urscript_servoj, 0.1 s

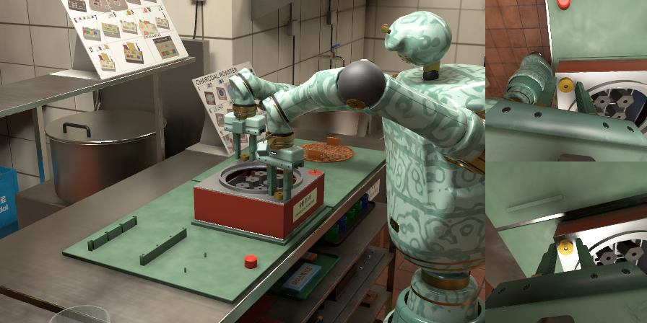R joints 82 49 -58 101 136 -141 -131, 506 -282 987, 0 0 -100, -80 60 0, 36. L joints 131 10 -121 97 143 -78 131, 466 26 990, 0 1 -100, 62 -79 -1, 36. Torso joints 277. Base. Camera 760 1456 1567, -13 -94 -32, -99 14 -1
servoj([1.4343, 0.8611, -1.0144, 1.7662, 2.3819, -2.4683, -2.2919]) # right
rq_move(171) # right
servoj([2.2944, 0.1733, -2.1066, 1.6892, 2.4894, -1.3556, 2.2937]) # left
rq_move(171) # left
set_torso([0.277])
set_base([0.000, 0.000, 0.0000])

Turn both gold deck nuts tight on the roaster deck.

servoj([1.4377, 0.8619, -1.0179, 1.7666, 2.3838, -2.4689, -2.2890]) # right
servoj([2.2839, 0.1776, -2.0958, 1.6841, 2.4886, -1.3685, 2.2946]) # left
set_base([0.000, 0.000, -0.0001])
